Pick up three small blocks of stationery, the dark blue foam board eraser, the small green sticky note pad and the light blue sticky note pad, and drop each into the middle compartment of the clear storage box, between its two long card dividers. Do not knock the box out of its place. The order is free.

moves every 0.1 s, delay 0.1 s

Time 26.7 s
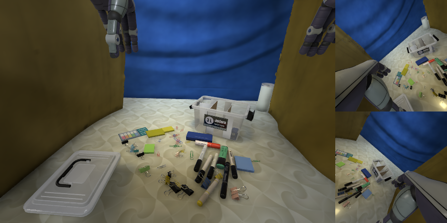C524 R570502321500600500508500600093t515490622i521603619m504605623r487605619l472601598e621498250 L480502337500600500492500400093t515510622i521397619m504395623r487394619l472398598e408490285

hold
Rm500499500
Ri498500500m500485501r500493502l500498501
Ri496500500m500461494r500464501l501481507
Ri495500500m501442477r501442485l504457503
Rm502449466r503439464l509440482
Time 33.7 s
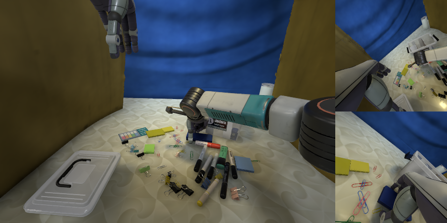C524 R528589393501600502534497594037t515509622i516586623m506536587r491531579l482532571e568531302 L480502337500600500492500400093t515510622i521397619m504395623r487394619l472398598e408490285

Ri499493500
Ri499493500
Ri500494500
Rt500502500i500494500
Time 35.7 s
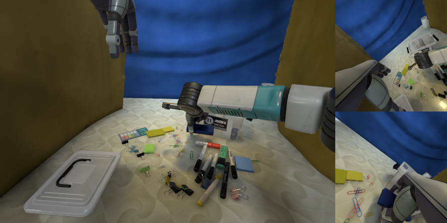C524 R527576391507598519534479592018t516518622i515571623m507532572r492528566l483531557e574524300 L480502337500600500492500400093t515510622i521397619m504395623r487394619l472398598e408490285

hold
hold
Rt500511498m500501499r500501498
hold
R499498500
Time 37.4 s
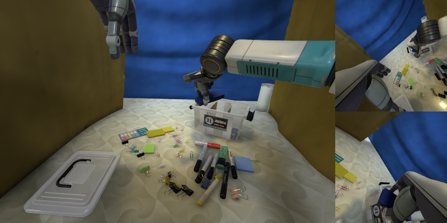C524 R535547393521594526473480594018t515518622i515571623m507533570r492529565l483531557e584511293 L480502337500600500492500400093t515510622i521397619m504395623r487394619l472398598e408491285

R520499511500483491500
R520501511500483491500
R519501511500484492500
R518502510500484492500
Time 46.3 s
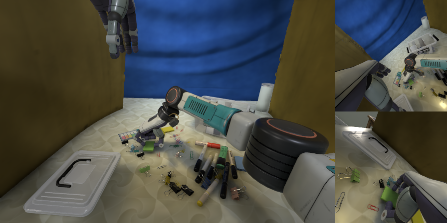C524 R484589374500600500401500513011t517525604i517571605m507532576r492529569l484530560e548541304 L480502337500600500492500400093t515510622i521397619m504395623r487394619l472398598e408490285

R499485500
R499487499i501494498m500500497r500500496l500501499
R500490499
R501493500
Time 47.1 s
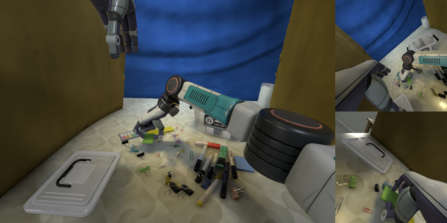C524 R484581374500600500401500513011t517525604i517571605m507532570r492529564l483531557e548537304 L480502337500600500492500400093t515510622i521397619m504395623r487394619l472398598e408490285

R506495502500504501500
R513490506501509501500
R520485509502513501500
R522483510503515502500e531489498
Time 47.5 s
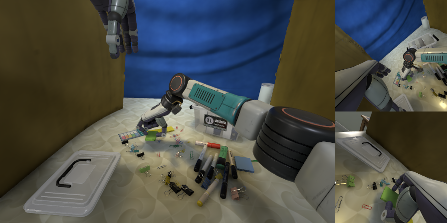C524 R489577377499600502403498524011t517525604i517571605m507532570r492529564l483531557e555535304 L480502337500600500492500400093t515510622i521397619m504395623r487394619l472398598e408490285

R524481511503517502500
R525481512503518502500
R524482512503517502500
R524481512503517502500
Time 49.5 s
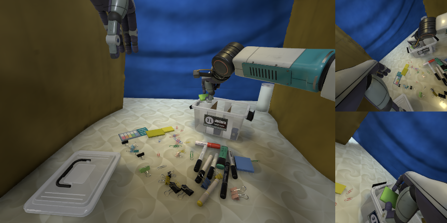C524 R543550405503597525503475597012t517524605i517569604m507532570r492529564l483531557e580514296 L480502337500600500492500400093t515510622i521397619m504395623r487394619l472398598e408490285

R523500512503518502500
R523500512503518502500
R521500510503517502500e487499505
R519502509503517501500
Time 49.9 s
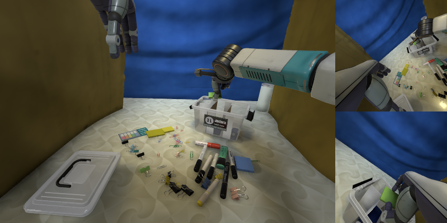C524 R553550410507596528529471591012t517524605i517569604m507532570r492529564l483531556e576514297 L480502337500600500492500400093t515510622i521397619m504395623r487394619l472398598e408490285

R517504509503517501500
R515511508502515501500
R513524506501509501500
R510534504
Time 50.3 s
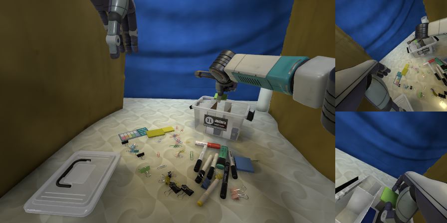C524 R559554413511595529547469583012t517524605i517569604m507532570r492529564l483531556e570517300 L480502337500600500492500400093t515510622i521397619m504395623r487394619l472398598e408490285

R506533502
R501525501i501496498r500500499
R499512500t500502499i500499499l500500501
Rt500499500i500501500r499500500l499500500
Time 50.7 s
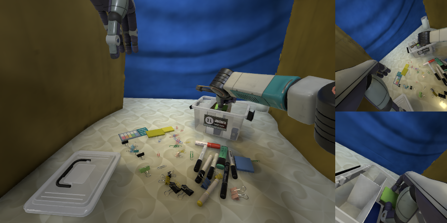C524 R561567414511595529548470582012t517524605i518569604m507532570r492529564l483531557e571524301 L480502337500600500492500400093t515510622i521397619m504395623r487394619l472398598e408490285

R500499499r499500500l501500500
Rt500498500i500501500r500500499l501500500
Rt499497500i499504500m500501506r500500503l500500502
Rt499495501i499508500m500502509r500501506l500500505
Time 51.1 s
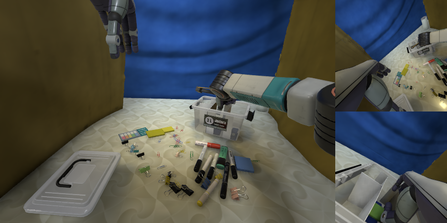C524 R561567414511595529548469582015t517522605i517571604m507533571r492529565l483531557e571524301 L480502337500600500492500400093t515510622i521397619m504395623r487394619l472398598e408490285

Rt498492503i498510504m500502509l500500508
Rt499491505i498509507m500503509l500501510
Rm499502507r500500506l500501506
Rt500497502m499502506r500500505l500502504
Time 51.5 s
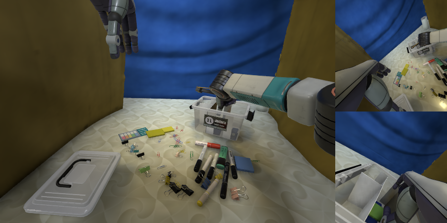C524 R561567414511595529548469582031t515513610i515582610m507536583r492530572l482531566e571524301 L480502337500600500492500400093t515510622i521397619m504395623r487394619l472398598e408490285

Rr500501504l500501502
Rr500501502l500501502
Rr499501502l500500504
hold
Rl500500501
Rl501500501
R500497500t499498503i500502503
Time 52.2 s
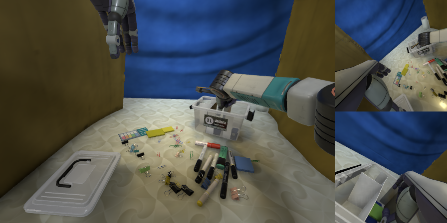C524 R561567414511595529548469582033t515512610i515583611m506537586r491531578l481532570e571524301 L480502337500600500492500400093t515510622i521397619m504395623r487394619l472398598e408490285

R500488500t499495508i500505507
R500477499t500494510i500507510e498487499
R500465498499499500500t500496507e497481497
R500458495t501498504
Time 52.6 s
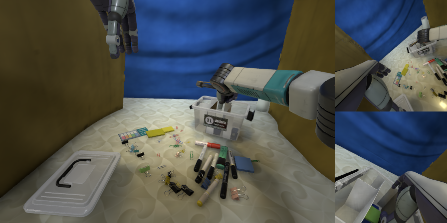C524 R561558414511595529547470583043t515506620i515591622m506537586r491531578l482532570e570519300 L480502337500600500492500400093t515510622i521397619m504395623r487394619l472398598e408490285

R501458483497498501500t502498502
R503465470496497501500
R504479458495496501500e542476477
R503495451493495502500t498500500e545481474
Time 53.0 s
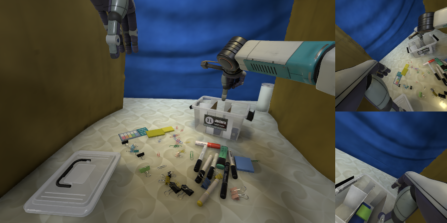C524 R562544405509596525545473585044t517504622i515591622m506537586r491531578l482532570e577511296 L480502337500600500492500400093t515510622i521397619m504395623r487394619l472398598e408490285

R503508449493494502500t498500500e545490473
R503514450493495502500e541497473
R503522453493495502500e534503478
R503529457492495501500e531507478
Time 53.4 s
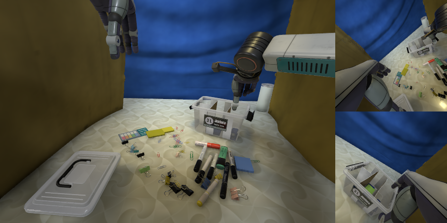C524 R563548383505598517538483591044t515504622i515591622m506537586r491531578l482532570e596506285 L480502337500600500492500400093t515510622i521397619m504395623r487394619l472398598e408490285

R503533459493495501500e527508480
R502534460493495502500
R502536462492494502500
R503538465492494502500
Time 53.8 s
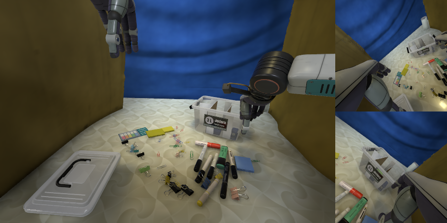C524 R564562365502600507531492595044t515504622i515591622m506537586r491531578l482532570e608509276 L480502337500600500492500400093t515510622i521397619m504395623r487394619l472398598e408490285

R502540472494496502500
R501538480497498501500e509513494
R500531489
R500522496
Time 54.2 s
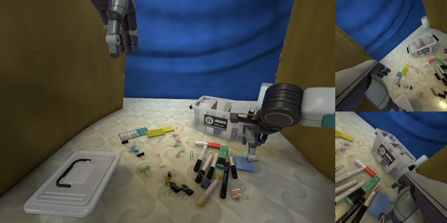C524 R565579354500600501526499597044t515504622i515591622m506537586r491531578l482532570e615517271 L480502337500600500492500400093t515510622i521397619m504395623r487394619l472398598e408490285

R500513499
R500506500
hold
hold
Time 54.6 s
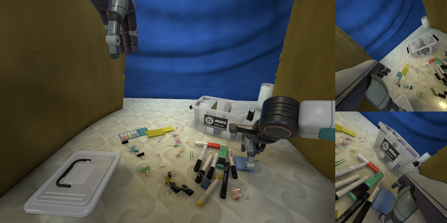C524 R565584354500600500526500596044t515504622i515591622m506537586r491531578l482532570e616519271 L480502337500600500492500400093t515510622i521397619m504395623r487394619l472398598e408490285

hold
R499500499
R499502498499499500500
R499504498
R499505499
R499505499
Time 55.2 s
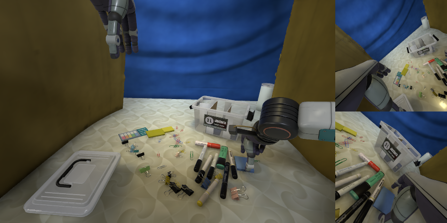C524 R564586353500600499525501597044t515504622i515591622m506537586r491531578l482532570e616520272 L480502337500600500492500400093t515510622i521397619m504395623r487394619l472398598e408490285

R500505500
R501505500
R500505499
R500503499t500502498i500498497
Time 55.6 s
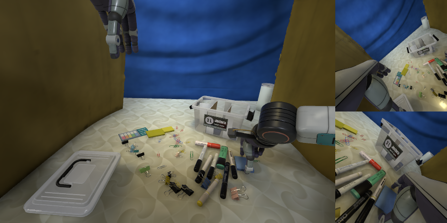C524 R564588353500600499525501597044t515504622i515591622m506537586r491531578l482532570e616521272 L480502337500600500492500400093t515510622i521397619m504395623r487394619l472398598e408490285

R500502500t500504499i500496500
R500502500t501508500i501493501m501499497r501499497l501500498
R500503500t500501497i500499497m500500501r500500499l500500501
R500503500t500501493i500498492m500500501l500500501
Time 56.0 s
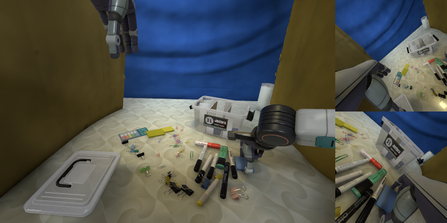C524 R564590353500600499525501597037t515509621i515586622m506536585r491531578l482532569e615522272 L480502337500600500492500400093t515510622i521397619m504395623r487394619l472398598e408490285

R500504500t500500499i499500498
R500503499t500504501i500496500m500499498r500500498l501500499
R500502499t500510499i501490499m500498496r500499496l502499496
R500501499t501510497i502489496
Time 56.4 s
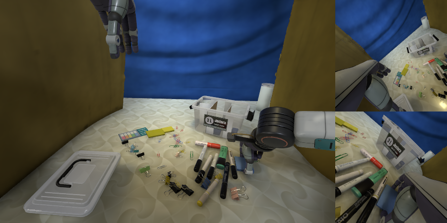C524 R564590353500600499525500597035t515510618i515585619m506536586r491531577l482532570e616522272 L480502337500600500492500400093t515510622i521397619m504395623r487394619l472398598e408490285

R500501500m501498496r500499496l502500496
Ri501490498m501498496r500499496l502500496
Rt500506498m500499496r500499496l501500496
Rm500499496r500499496l501499496
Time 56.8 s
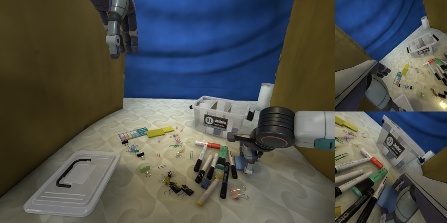C524 R564591353500600499525501597031t516513617i515586616m507533580r491530573l483531564e615522272 L480502337500600500492500400093t515510622i521397619m504395623r487394619l472398598e408490285

Rm500499496r500499496l501499496
Rm500499496r500499496
Rm500499496r500499496l500500498
R500499499t500508499i501491499m500499496r500500496
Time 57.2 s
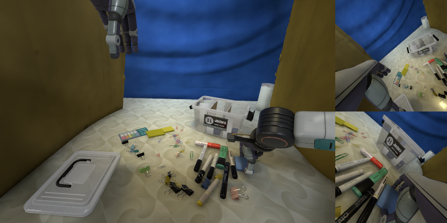C524 R564591353500600499525501597032t515511616i515584616m507532576r492529569l484530559e615522272 L480502337500600500492500400093t515510622i521397619m504395623r487394619l472398598e408490285

R500498499
R500496500m500500497r500500496l500501499
R500497500
R500498499
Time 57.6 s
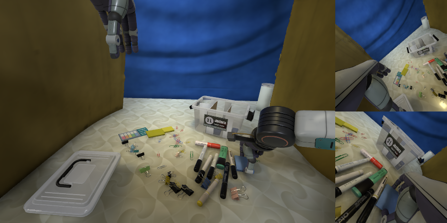C524 R564590353500600499525501597029t515513615i516582615m507532572r492528566l483530557e616522272 L480502337500600500492500400093t515510622i521397619m504395623r487394619l472398598e408490285

R500497499t501507499m500501499r500501498
R500496500r500501498
R500494500
R500491500
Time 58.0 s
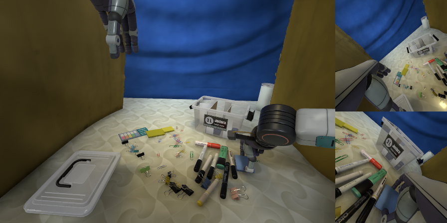C524 R564589353500600499525501597029t515513615i516581615m507532570r492529564l483531557e616522272 L480502337500600500492500400093t515510622i521397619m504395623r487394619l472398598e408490285

R500488500
R500486500
R500485500
R500486499
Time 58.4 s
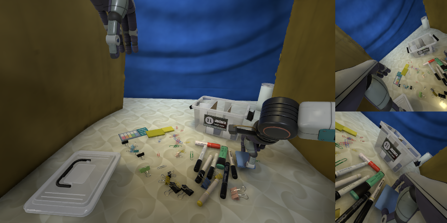C524 R564584353500600499525500597029t515513615i516581615m507533570r492529564l483531557e616520271 L480502337500600500492500400093t515510622i521397619m504395623r487394619l472398598e408490285

R500489499
R500493500
R500497500
hold
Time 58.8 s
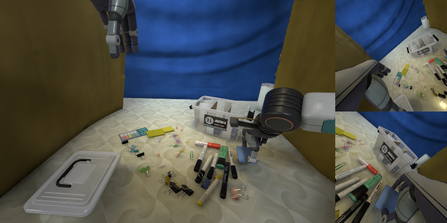C524 R564579353500600499525500597029t515513615i516581615m507533570r492529564l483531557e616519271 L480502337500600500492500400093t515510622i521397619m504395623r487394619l472398598e408490285

hold
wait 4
R499490506501501500500
R499478514503502500500e494490505
R499468520504503499500e489486508
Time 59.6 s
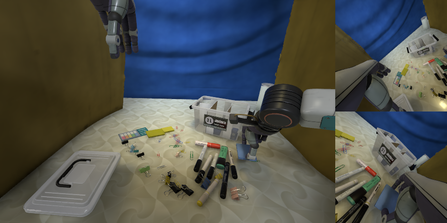C524 R564577355500600500526499596029t515513615i516581615m507533570r492529564l483531557e615518271 L480502337500600500492500400093t515510622i521397619m504395623r487394619l472398598e408490285

R499463524504503499500e487484509
R498461527504504499500e485486511
R498461530505504499500e482486513
R498467535506504498500e479488515
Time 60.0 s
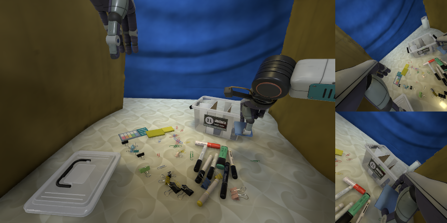C524 R564561366502600507532493595029t515513615i516581615m507533570r492529564l483531557e610512275 L480502337500600500492500400093t515510622i521397619m504395623r487394619l472398598e408490285

R498473540507505498500e474492520
R498483545507506498500e470497523
R498490547508507498500e467502525
R497495548509506498500e465506525
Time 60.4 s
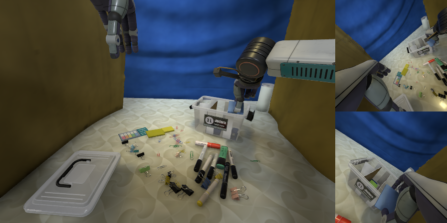C524 R563551385505599516539484591029t515513615i516581615m507533570r492529564l483531557e598508284 L480502337500600500492500400093t515510622i521397619m504395623r487394619l472398598e408490285

R497501549508506498500
R498505548509507498500
R498512544509506498500
R498524531506504499500
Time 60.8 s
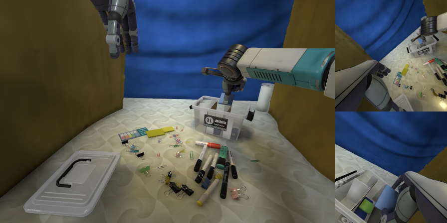C524 R562552409510596528547471583029t515513615i516581615m507533570r492529564l483531557e576515298 L480502337500600500492500400093t515510622i521397619m504395623r487394619l472398598e408490285

R499533517
R501532508
R500524502t499505499i500495499e498510503
R500513500t500502500i500498500r500500499e500503500
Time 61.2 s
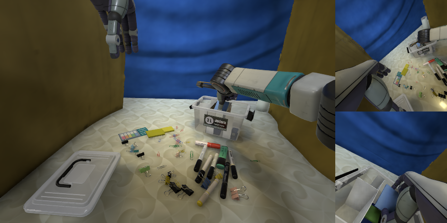C524 R562564414511595529549469582029t515513615i516581615m507533570r492529564l483531557e571523301 L480502337500600500492500400093t515510622i521397619m504395623r487394619l472398598e408490285

Rt500500501i500500501r500500501l501500500
Rt500499502i500501502r499500500l499500500
Ri500501502r500500499l499500500
R500499499t500499503i500502503r500500499l500500501
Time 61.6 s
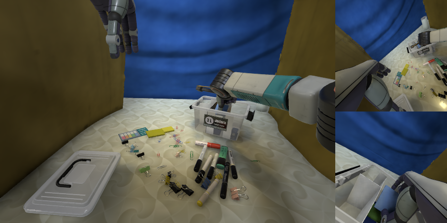C524 R561566414511595530549469582031t515511617i515582617m507533570r492529565l482531556e571524301 L480502337500600500492500400093t515510622i521397619m504395623r487394619l472398598e408490285

Rt500497504i500505505m500501506r500500503l501500502
Rt499494504i500507504m500502509r500501506l501499506
Rt501494503i500506502m500502509l500501510
Rt501495501i500504500m500503508l500501506
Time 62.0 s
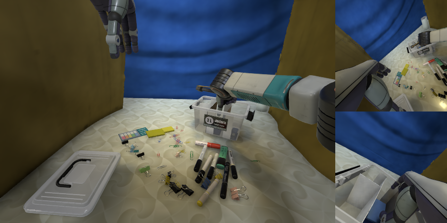C524 R561566414511595530549469582041t514506622i515590622m507534578r492530570l482530562e571523301 L480502337500600500492500400093t515510622i521397619m504395623r487394619l472398598e408490285

Rm500502507r500500506l500501503
Rt500499500m500501506l500501502
Rr499500505l500501503
Rr499502503l500501506
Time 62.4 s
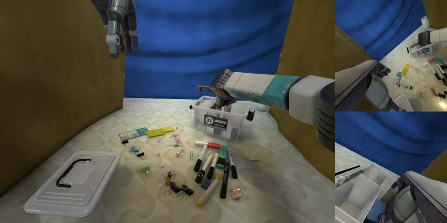C524 R561566414511595530549469582045t515504622i515591622m507536585r492530575l482532565e571523301 L480502337500600500492500400093t515510622i521397619m504395623r487394619l472398598e408490285

hold
R500498499t500501499i500499500r500501501l500501502
R500490499l500500501
R500479499t500501500
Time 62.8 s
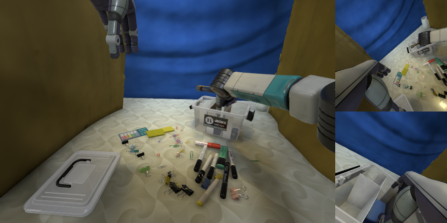C524 R561566414511595530549469582044t515504622i515591622m507536586r491531578l482532570e571523301 L480502337500600500492500400093t515510622i521397619m504395623r487394619l472398598e408490285

R498469497
R495463493t500498501i500502500
R491464483497500500500t500496500i500504499
R485468474494500501500t500499500i500501500e509474490
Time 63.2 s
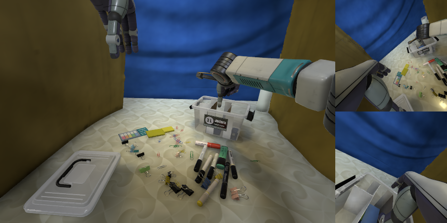C524 R559550410511595528549470582046t515503622i515592621m507536586r491531578l482532570e573515299 L480502337500600500492500400093t515510622i521397619m504395623r487394619l472398598e408490285

R480476467493500502500t500496500i500503499e511474490
R478483463493501502500t500501500i500499500e512479489
R478485462493501501500t500497500i500502500e510483490
R480489465493500501500t499500500i500500501e507485492
